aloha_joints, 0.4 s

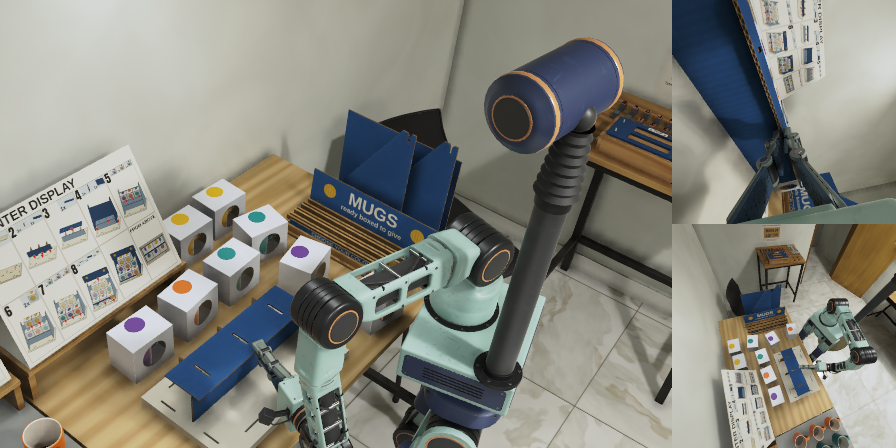R joints -61 78 6 110 -82 95 -81, 388 163 79, 83 -56 -1, 1 0 100, 3. Torso joints 443. Base. Camera -108 1189 1388, 26 -72 -64, -91 -40 9
[-1.072, 1.368, 0.112, 1.921, -1.436, 1.656, -1.418, 0.02, 0.443, 0.000, 0.000, 0.000]

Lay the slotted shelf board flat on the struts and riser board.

[-1.072, 1.367, 0.112, 1.921, -1.436, 1.656, -1.419, 0.14, 0.443, 0.000, 0.000, 0.000]
